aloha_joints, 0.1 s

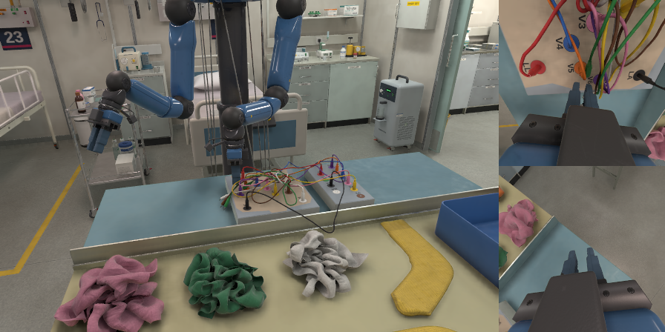R joints 42 3 122 0 -88 0, 432 -530 254, 45 -40 -80, -66 -75 0, 21. L joints -42 16 82 -4 -92 122, 437 -92 83, 10 -1 -99, 98 -18 10, 11. Torso joints 837. Base. Camera 1483 -239 630, -89 17 -42, 20 98 -3
[-0.740, 0.271, 1.429, -0.062, -1.614, 2.122, 0.12, 0.729, 0.056, 2.127, -0.001, -1.540, -0.003, 0.22, 0.837, 0.000, 0.000, 0.000]

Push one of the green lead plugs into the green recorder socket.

[-0.733, 0.274, 1.385, -0.059, -1.571, 2.118, 0.12, 0.730, 0.056, 2.127, 0.000, -1.539, -0.003, 0.22, 0.837, 0.000, 0.000, 0.000]
